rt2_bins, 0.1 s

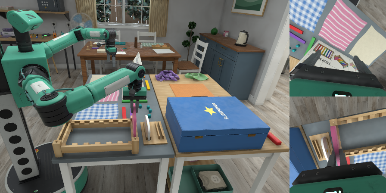R 493 -542 188, -1 -1 -100, -92 38 0, 12. L 576 48 253, 0 0 -100, 0 100 0, 110. Base. Camera 150 -1256 688, 43 77 -47, 88 -47 4

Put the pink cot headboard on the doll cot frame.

0 128 128 126 128 128 128 255 128 128 128 128 128 128 0 128 128 128
